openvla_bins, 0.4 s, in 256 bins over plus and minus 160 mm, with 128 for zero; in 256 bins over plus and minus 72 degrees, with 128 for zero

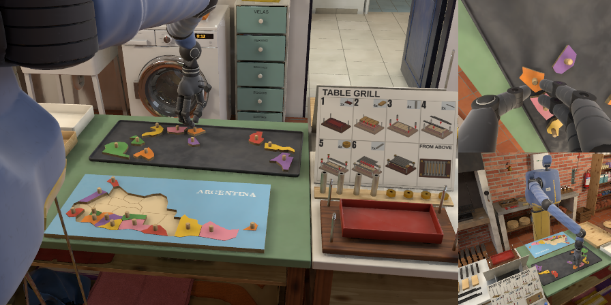R -136 -122 1825, -1 88 48, -61 38 -70, 14, tips 0 -19 177, 15 18 178, -15 17 178. Base. Camera 1670, -2 -86 -50

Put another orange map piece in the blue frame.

128 130 129 128 128 128 23 128 128 128 128 128 128 128 128 128 128 128 128
